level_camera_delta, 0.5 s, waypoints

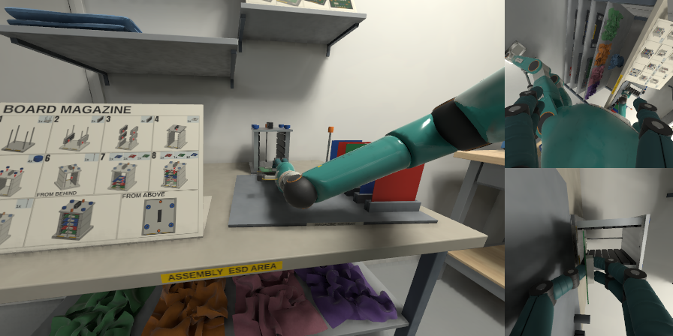R 90 172 569, -6 10 99, 0 -100 10, 5, tips 0 -11 144, 12 12 147, -12 12 146. L -242 145 -363, 21 58 79, -25 -75 62, 126, tips 0 75 145, 12 -74 147, -12 -74 147. Base. Head -46 16. Camera 230, 0 28 96, 100 0 0

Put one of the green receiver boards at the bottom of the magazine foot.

R500501504500500500495t500530481i500473485m500474486 L500500500
